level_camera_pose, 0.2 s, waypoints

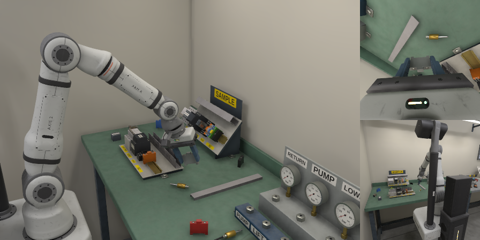R 28 601 1141, 35 92 16, -90 29 32, 53. Base. Camera 1595, 0 37 93, 100 1 0
R507650535535592516410529532053 B500500500

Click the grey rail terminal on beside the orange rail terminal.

R497650545525595519403524506041
